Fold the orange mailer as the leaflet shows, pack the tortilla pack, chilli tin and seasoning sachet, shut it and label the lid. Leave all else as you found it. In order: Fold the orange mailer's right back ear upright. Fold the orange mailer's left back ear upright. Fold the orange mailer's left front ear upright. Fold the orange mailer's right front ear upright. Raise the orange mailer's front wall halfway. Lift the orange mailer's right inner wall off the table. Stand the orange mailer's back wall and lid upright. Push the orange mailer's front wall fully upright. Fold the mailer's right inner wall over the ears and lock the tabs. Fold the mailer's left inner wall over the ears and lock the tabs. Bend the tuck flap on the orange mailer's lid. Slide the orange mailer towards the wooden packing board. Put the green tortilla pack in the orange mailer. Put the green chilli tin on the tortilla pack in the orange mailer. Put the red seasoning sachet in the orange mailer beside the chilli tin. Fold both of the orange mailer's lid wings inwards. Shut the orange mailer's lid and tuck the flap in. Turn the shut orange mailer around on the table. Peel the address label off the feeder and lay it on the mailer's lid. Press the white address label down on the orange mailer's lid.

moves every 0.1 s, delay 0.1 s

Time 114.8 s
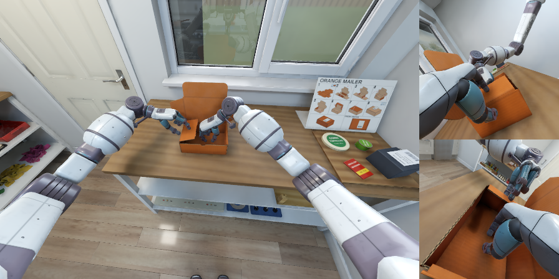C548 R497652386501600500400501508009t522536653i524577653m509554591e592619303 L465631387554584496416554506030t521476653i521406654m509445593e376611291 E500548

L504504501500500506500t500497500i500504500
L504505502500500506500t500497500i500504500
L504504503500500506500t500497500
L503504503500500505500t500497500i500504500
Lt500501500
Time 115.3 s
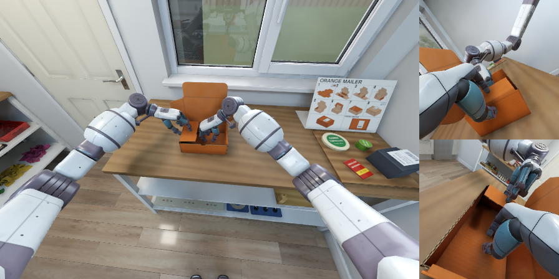C548 R497652386501600500400501508009t522536653i524577653m509554591e592619303 L466632387547588497412547506025t521473653i522410654m509445593e376608293 E500548

Li500504500
Li500501500
Lt501493499i501505499m500500499
L499502502t501492499i501506499m500500497
Lt500494499i500505499m500500496
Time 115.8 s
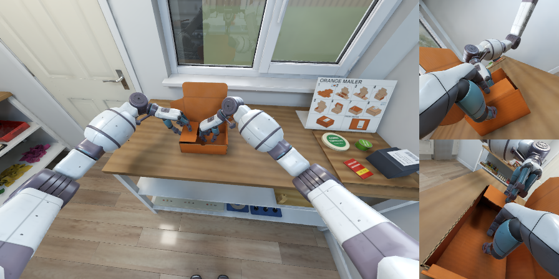C548 R497652386501600500400501508009t522536653i524577653m509554591e592619303 L466632387546589497411546506023t521472653i522412654m509445592e376608293 E500548

L501503502500500504500i500504500
L503504502501500510500t500495500
L503504502501500513500i501504500
L503504502500500514500t501495499i501504499e497484510
L503505502500500514500t501494499i501505499e498484511
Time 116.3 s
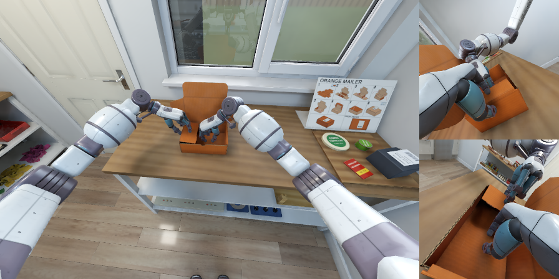C548 R497652386501600500400501508009t522536653i524577653m509554591e592619303 L467633387532595498405532506019t521469653i523414654m509446589e375604296 E500548

L503505503501501514500e500485512
L503506502501501515500
L504506502501500516500
L503507502500500514500
L501508502500500511500
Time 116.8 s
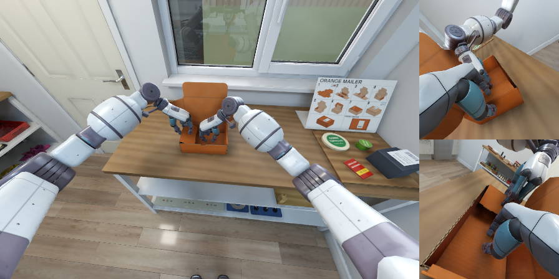C548 R497652386501600500400501508009t522536653i524577653m509554591e592619303 L467635387506600500400506507016t522467653i523417654m509446589e376597302 E500548

L498509502500500503500i500502500
L496508503500500496500t500496499
L493509502499500491500
L493508503499500489500i500501500
L493510502499500487500i500502500
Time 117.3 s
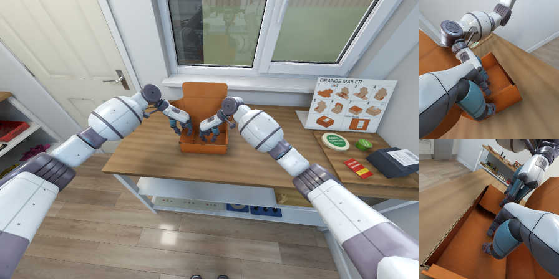C548 R497652386501600500400501508009t522536653i524577653m509554591e592619303 L465637387512599499401512507012t522464652i523418654m509446589e375599300 E500548

L494510503499500485500t500499500
L494510503499500486500t500499500
L495508503499500488500
L496506503t500498501i500503500
L497506503499500499500t500499500
